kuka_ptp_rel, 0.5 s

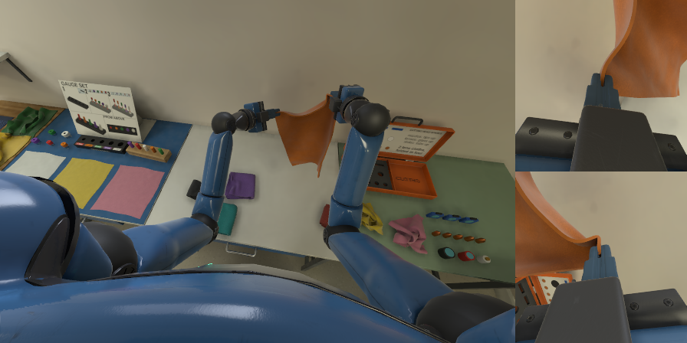R joints -5 25 122 6 -81 -94, 671 -143 1288, 90 18 -39, 38 9 92, 3. L joints -4 18 110 39 -66 -86, 660 45 1199, 71 -63 -31, -57 -27 -77, 3. Torso joints 776. Base. Head 10 58. Camera 98 12 1688, 52 9 -85, 17 -98 0

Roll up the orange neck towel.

R: PTP_REL {A1 6.00, A2 1.17, A3 -5.76, A4 12.75, A5 1.47, A6 -8.48}
R: GRIP(0.0)
L: PTP_REL {A1 -1.33, A2 5.60, A3 -1.23, A4 -7.69, A5 -4.79, A6 -7.49}
L: GRIP(2.6)
